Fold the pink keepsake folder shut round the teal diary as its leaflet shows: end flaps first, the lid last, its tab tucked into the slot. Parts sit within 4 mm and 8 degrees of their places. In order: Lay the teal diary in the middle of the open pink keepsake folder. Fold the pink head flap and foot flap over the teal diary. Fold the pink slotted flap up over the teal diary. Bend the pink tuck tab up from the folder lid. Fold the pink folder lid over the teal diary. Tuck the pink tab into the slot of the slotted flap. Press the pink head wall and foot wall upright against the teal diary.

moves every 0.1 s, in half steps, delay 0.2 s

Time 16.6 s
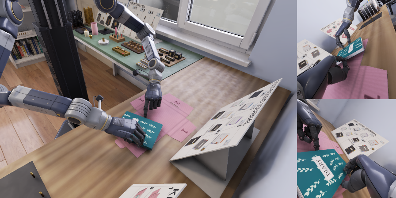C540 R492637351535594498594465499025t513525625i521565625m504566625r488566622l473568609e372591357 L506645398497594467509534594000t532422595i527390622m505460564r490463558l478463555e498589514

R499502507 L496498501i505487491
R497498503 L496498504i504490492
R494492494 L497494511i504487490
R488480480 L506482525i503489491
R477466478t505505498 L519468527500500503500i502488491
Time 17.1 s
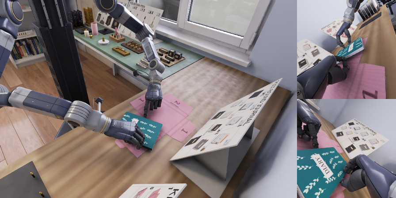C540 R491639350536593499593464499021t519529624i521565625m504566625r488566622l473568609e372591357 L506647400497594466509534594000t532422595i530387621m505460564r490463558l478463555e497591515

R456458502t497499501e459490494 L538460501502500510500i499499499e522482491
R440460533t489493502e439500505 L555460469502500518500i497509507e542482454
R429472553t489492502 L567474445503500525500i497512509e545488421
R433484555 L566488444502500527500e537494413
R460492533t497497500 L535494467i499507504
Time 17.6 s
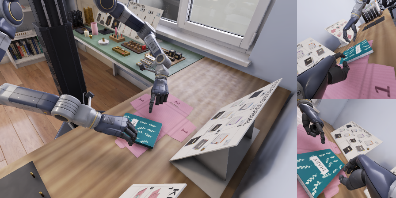C540 R482630350536593499593464499017t523533623i521565625m504566625r488566622l473568609e362590356 L514639400489594467507534594000t532422595i531378614m505460564r490463558l478463555e500587514

R486498512 L510496493i499504502
L500498503500498500500
hold
hold
hold
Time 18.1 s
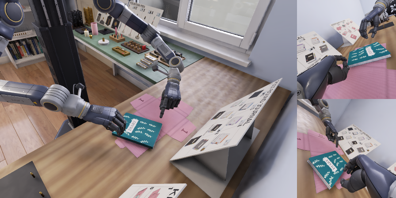C540 R473628357536593499593464499023t516528624i521565625m504565625r488566622l473568609e353593361 L523637393478592468502533594000t532422595i529390621m505460564r490463558l478463555e505586503

hold
L496498501
R497500500 L494498500
hold
hold
hold
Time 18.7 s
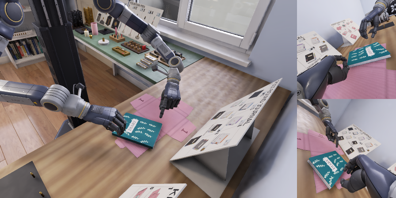C540 R473629357536593499593464499023t516528624i521565625m504565625r488566622l473568609e353593361 L522637393478592468502533594000t532422595i529390621m505460564r490463558l478463555e505586503

Rt501501500i500502500
Rt519509500i501514501m500509503r500502500
Rt542527490i503542495m500529505r499512502l498507500
Rt547545474i504563481m500560496r497542499l493523497
Rt528555460i504557473m500568481r496566483l490539489
Rt496552459m501554472r496560474l491542479
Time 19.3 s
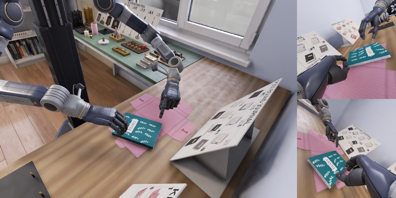C540 R473629357536593499593464499032t548544620i523596624m504587630r487575623l471573609e353593361 L522637393478592468502533594000t532422595i529390621m505460564r490463558l478463555e505587503

Rt490531474l495529480
Rt492514488i501504497m500506494r500507494l499508493
Rt496500502i501496504m500486511r501495505l500500499
Rt495491512i502484514m500437523r502462520l501488509
Rt488484517i503480516m501399493r505413505l508447512
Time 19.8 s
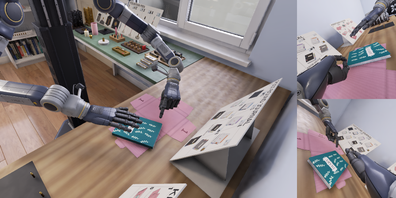C540 R473629357536593499593464499028t559603574i527642599m504650606r483641601l461618590e353593361 L522637393478592468502533594000t532422595i529390621m505460564r490463558l478463555e505587503

Rt479480515i502477515m501413449r507406460l515423485
Rt480486509m503457440r505441441l513439457
Rt488492504i499490505r502485458l511476455
Rt496498499
Rt499498500m500500497r500501494l501501493
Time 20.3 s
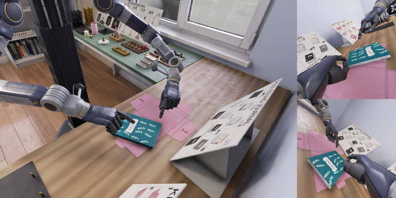C540 R473629357536593499593464499000t535581595i529613620m506540570r490536569l477537568e353593361 L522637393478592468502533594000t532422595i529390621m505460564r490463558l478463555e505586503

R492500506500498500500t500498500i500499500r500501496 L500498494503500497500
R472508520499494504500r500501497 L500492477510496493500
R452512532500492508500t500499500 L498488462520490488500
R443516536500490508500 L495484453522488485500
R443516536500490508500 L495482453521490484500
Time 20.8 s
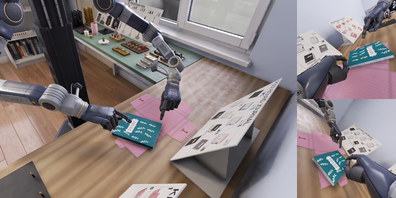C540 R471629359534594500594466501000t533578595i529610621m506540564r490537559l478538555e351593362 L522637391480594471502530595000t532422595i529390621m505460564r490463558l478463555e507584501

R444516538499490510500 L498484453521490484500e538418429
R450520535499490510500 L496490455521488487500e528422422
R464532526500492508500 L491504463518488487500
R478536517502494507500 L488514475513492490500
R490522510 L493510487507496496500
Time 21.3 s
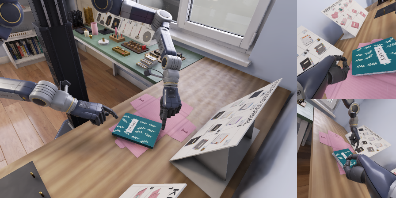C540 R455635369526597502596474510000t533578594i529610621m506540564r490538559l478538555e340591366 L522634377497600491493508599000t532422595i529390621m505460564r490463558l478463555e518564484

hold
hold
hold
hold
R500510497 L496512510
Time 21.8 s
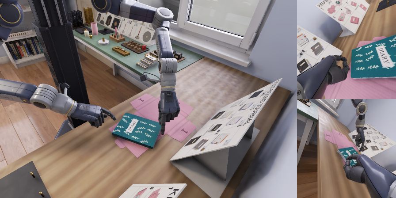C540 R453640371524597503596476512000t533578594i529610621m506540564r490538559l478538555e339591366 L521636375500600496491504600000t532422595i529390621m505460564r490463558l478463555e519560477

R500522494499500501500 L495524517499500499500
R503526497 L495526514
R504524499 L493522507
R507514498 L490516504
R508506500 L487506504
R507500498 L489500506e501494499
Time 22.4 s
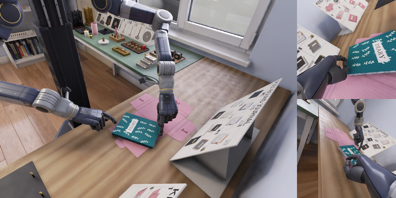C540 R454645370523597503597477512000t533578594i529610621m506540564r490538559l478538555e340592366 L520641377501600496491504600000t532422595i529390621m505460564r490463558l478463555e518563478

R506498497 L490498504e501494499
R504498499 Le500498497
R501500496 L497500506500502500500
R497498477500504503500 L502500524497506500500i502502500
R495496456499508504500 L504502545494508500500i503502500
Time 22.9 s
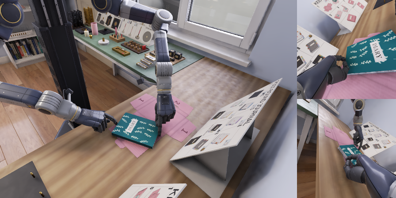C540 R456645369523597503597477512000t533578594i530608622m506540564r490538559l478538555e342592366 L518642378501600495491505599000t532422595i527389621m505460564r490463558l478463555e518562479

R498494445500508506500i498503499 L499502555494508500500
R503494445500508506500i498504499 L494502558493508502500i504502501
R510496446499510507500 L487502554493510502500e494510561
R519496449499510507500i499506498e533484471 L480504553494510500500e491506555
R529496453499508507500 L474504550494510500500i503499500e490508551
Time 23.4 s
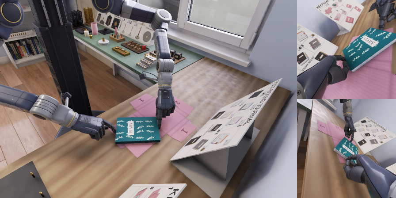C540 R455645359519598502598481508000t533578594i528607622m506540564r490538559l478538555e344589362 L519643389500600491496509600000t532422595i528391621m505460564r490463558l478463555e518565491

R536494457499508507500i500506498 L468504547494510500500i503498499
R542494465500508506500i502506498 L461502540494508500500
R546494472500508506500 L455502535494508500500
R551494479500508506500i503505498 L450502529494510500500i502496498
R554494485499508504500i503505498 L448502522494510500500
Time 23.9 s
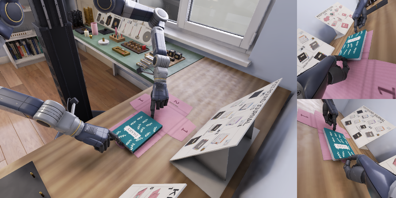C540 R462644347513599500599487501000t533578594i526609622m506540564r490538559l478538555e355586355 L514644400499599486503514599000t532422595i529393622m505460564r490463558l478463555e515567506

R554494493499508504500i503504498 L446502515493508502500i501495498
R555494501500508506500i503503498e566482486 L446502507493508502500i500496499e492512509
R555494509500506506500i503502499e568480488 L443502498494508500500e494516500
R551494513500506506500i503500500 L448502494494506500500i500496499e490522499
R533496507i503496501 L466502501496504501500e492516503
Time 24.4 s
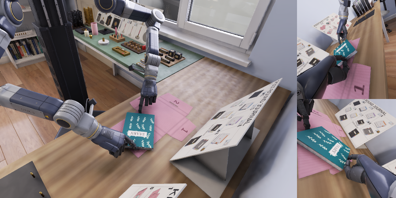C540 R477643342507600500599493492000t533578594i528615620m506540564r490538559l478538555e371582350 L499645406497598479511521597000t532422595i530392622m505460564r490463558l478463555e511570514

R517496494i502495501 L483498512i499496498
R510492479i501496501 L486490526i499498499
R508482469i499498501 L488480533i499501500
R494464477499498499500i498499501 L500458523501498499500i499502501
R476450493 L521440507504498499500
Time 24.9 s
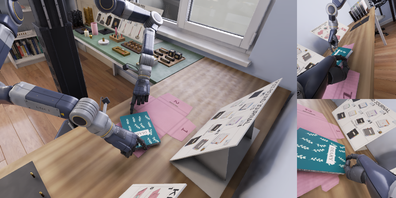C540 R485642342504600500599496489000t533578594i531611620m506540564r490538559l478538555e381580349 L491645407496597476514524596000t532422595i530388620m505460564r490463558l478463555e508573517

R449462504499494496500 L544442495506496500500i500501501
R429484510498492493500e422510503 L561452486506492500500
R420498514500492492500e414516511 L570460482507490498500i500501500
R425496514501492493500 L566462483507492498500
R453498511 L539476491
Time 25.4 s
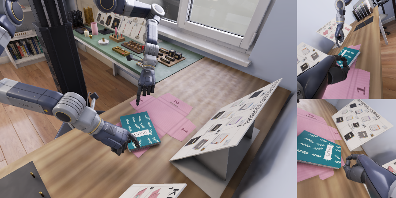C540 R477634339507600499599493493000t533578594i529610621m506540564r490538559l478538555e370578348 L500632410498598480510521597000t532422595i529389621m505460564r490463558l478463555e511563519

L513490498
R497500503
hold
L499500501
Lt500507508i499500501m500501504r500500501
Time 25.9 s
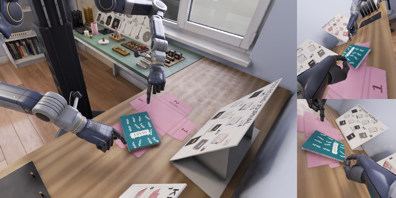C540 R467633340511599500599489497000t533578594i529610621m506540564r490538559l478538555e359581351 L509627408499598483507517598000t532422595i529390621m505460564r490463558l478463555e514559516

Lt497527523i496501502m500500523r500504511l501502503
Lt490561531i494503503m499474553r499490546l501502526
Lt487570521i494504502m499441554r496454561l498479550
Lt486558505r498430545l491441545
Lt491534496m500466507r499442515l491434519
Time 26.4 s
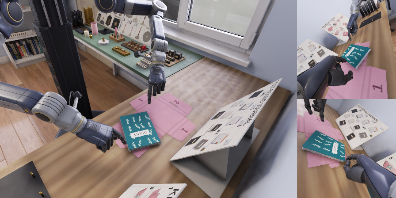C540 R467633340510599500599490497000t533578594i529610621m506540564r490538559l478538555e359581351 L509627408499598483507517598029t527464625i524392623m505449607r489463592l480467573e514559517

Lt495517496m500482499l498461498
Lr500491498l501487495
Ll501493496
hold
Lr500499500
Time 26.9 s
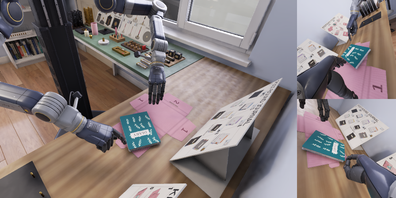C540 R467633340510599500599490497000t533578594i529610621m506540564r490538559l478538555e359581351 L509627408499598483507517598096t515511623i521394624m504395625r488395622l472401605e514559517

hold
R497500503500498497500 L500498494t500491501i500504501m500505500r500505500l500504502
R488504516500496492500 L504500465494498500500t500483501i500512501m500513500r500513500l500511505e511508469
R476508530500494486500 L509504431489496500500t500484501i500513501m500513500r500513500l500511505e515522445
R474508536500492483500 L511504414486496500500t500487500i500512500m500512500r500513500l500512502e513530435
R472508537501490482500 L513502412486496500500t500487500i500512500m500512500r500513500l500512501e509532433
R471508539501490482500 L514504413486494500500t500487500i500512500m500512500r500513500l500511500e505532432
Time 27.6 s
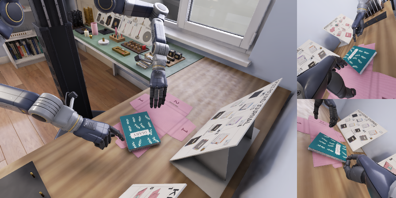C540 R464634345518598500598482500000t533578594i529610621m506540564r490538559l478538555e354584354 L511627397499597477505523597074t515495624i521407625m504407625r488406621l472410609e515561510

R475510537501492482500 L511506416486494500500t500488500i500512500m500512500r500512500l500511500e499534432
R485522533500494486500 L506518425487496499500t500490500i500512500m500512500r500512500l500511500e493536438
R495532526500496489500 L499530438489498500500t500491500i500512500m500512500r500512500l500504500e489538445
R499524516 L498522465493498499500t500499500i500504500m500504500r500505500e491526469
Lt501490498i500506499m500503500r500504500l500502500e496512490
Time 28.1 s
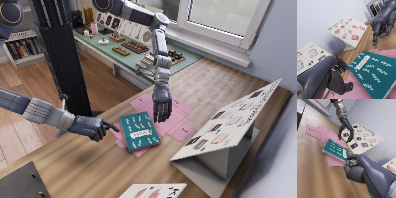C540 R459639354533594502594467507000t533578594i529610621m506540564r490538559l478538555e343592365 L513631374499594466502534594036t515477624i521427626m504426625r488427621l472429610e516570493

L500498503t500499500i500504500m500503500r500503500
Lt501491498i500506499m500503499
Lt502476492i499514496m500508498
R500500503 L497502500t500496500i500503500m500501500
R503510511 L500510497500502500500t499510503i500495502m500500501
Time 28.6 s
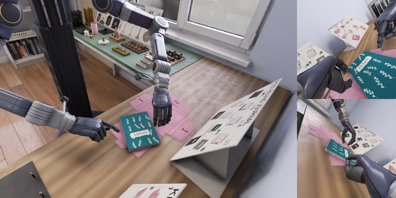C540 R459641355534594502594466507000t533578594i529610621m506540564r490538559l478538555e343595368 L513632371500593464501536593019t516468623i521436625m504433625r488434621l472432610e515573489

R507522518500502500500 L503520494499504501500
R507526515 L499524496
R506524508500502500500 L494524497i500499500
R506516506 L491514497
R510506504 L489504497
